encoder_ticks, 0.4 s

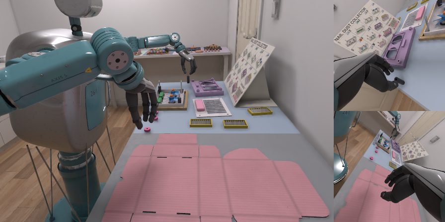R joints 93 86 -63 114 120 -76 -41, 432 -333 166, 0 0 -100, 34 94 0, 26, tips 15 26 124, 24 67 126, 6 67 125. L joints 70 81 -51 67 112 -67 -51, 523 574 73, 0 0 -100, -87 49 0, 29, tips 15 -25 125, 24 -69 125, 7 -69 125. Torso joints 169. Base. Camera 565 -866 418, -12 91 -39, 99 11 -6
3112,3029,1331,3345,3416,1181,1577,26,15,26,124,24,67,126,6,67,125,2847,2973,1464,2812,3321,1290,1466,29,15,-25,125,24,-69,125,7,-69,125,169,0,0,2048

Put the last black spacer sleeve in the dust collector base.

3112,3029,1331,3345,3416,1181,1577,26,15,26,124,24,68,126,6,67,125,2805,2964,1455,2798,3345,1332,1434,22,15,-30,125,24,-65,125,7,-66,125,169,0,0,2048
